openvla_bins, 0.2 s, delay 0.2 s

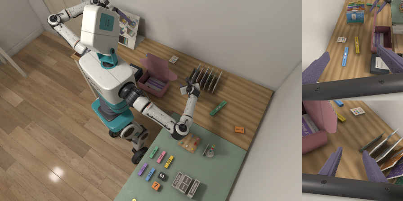R 256 -126 1534, -7 -31 95, 96 -28 -2, 56. L -193 -555 1515, 77 51 39, -31 82 -47, 128. Base. Camera 1382, -6 -51 -86

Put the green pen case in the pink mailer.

151 141 140 131 141 154 111 128 128 128 128 128 128 255 128 128 128
